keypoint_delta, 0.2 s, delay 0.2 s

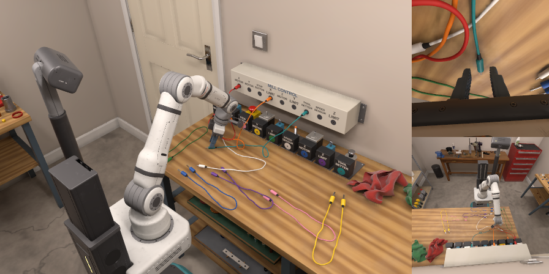R -70 1073 1429, -38 93 1, -4 0 -100, 30. Base. Camera 1110, -5 59 81, 100 9 0

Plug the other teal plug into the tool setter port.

R500520501499500499500500499 B500500500
